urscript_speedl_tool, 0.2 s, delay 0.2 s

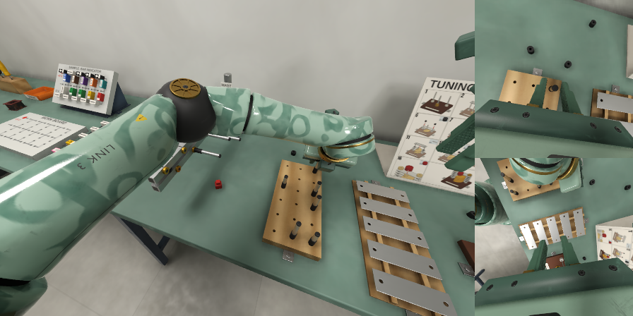R 333 177 198, -2 100 10, 37 -8 93, 28. L 245 362 374, 20 82 53, 94 0 -34, 28. Base. Head 17 43. Camera 431, 0 68 73, 100 0 0

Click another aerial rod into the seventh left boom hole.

speedl(in_tool([0.000, 0.000, 0.000, 0.00, 0.00, 0.00]), a=5) # right
rq_move(190) # right
speedl(in_tool([0.008, 0.001, -0.011, 0.00, 0.00, 0.00]), a=5) # left
rq_move(255) # left
set_base([0.000, 0.000, 0.00])
set_head([0.00, 0.00])
